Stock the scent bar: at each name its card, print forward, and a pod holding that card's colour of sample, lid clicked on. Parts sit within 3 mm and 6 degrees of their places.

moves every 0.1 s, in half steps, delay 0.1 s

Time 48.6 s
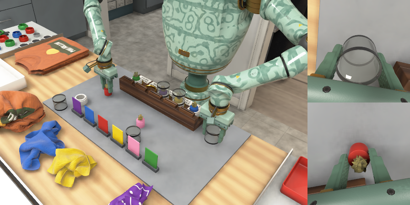C537 R449687521500600500426500567034e433596583 L556679442499600500423500564055e620588439

R439434468 L422466551502492498500
R421450457 L410486557502490498500
R414468451 L408494561500490500500
R416492451 L412496561500490502500
R425514457 L414496563500490502500
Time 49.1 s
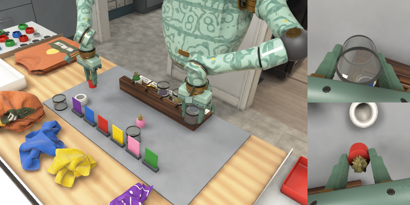C537 R430674510501600500426500567034e433590575 L534672457501600500417500556055e595588437

R453534474 L416498567500490502500
R478542489498500502500 L417496571500492502500
R494528498 L425496577500492502500
L431496582500490502500
L437496584500490500500
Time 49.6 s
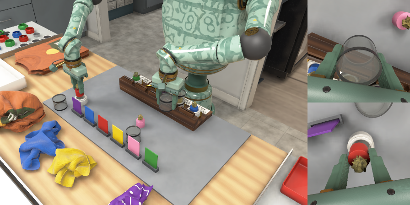C537 R421681505500600500426500567034e436595569 L512672476500600500413500548055e569590443

L441496590500490500500
L447498592500490502500
L453498596500492502500
L458496599500492502500
L460496601502490502500
